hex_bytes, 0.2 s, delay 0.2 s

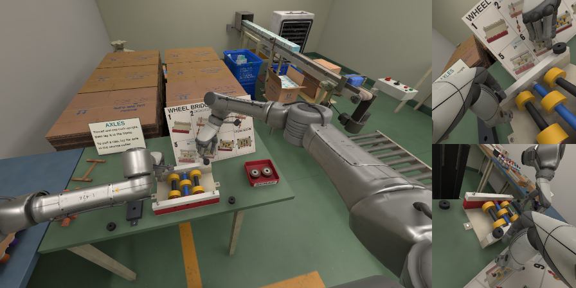R -35 579 537, 0 100 -1, -71 0 -70, 18, tips 15 26 134, 16 74 135, 7 47 80, -11 43 72. L -219 579 426, 0 100 0, 13 0 -99, 18, tips 15 -27 134, 17 -74 135, 7 -47 80, -11 -43 72. Base. Camera 665, 0 69 72, 100 0 0

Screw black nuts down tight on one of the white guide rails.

92B85D7FC800800800D238008008008008008008008008008008008006D27AC7FA800800800D408008008008067F1804800800800800800800800800800
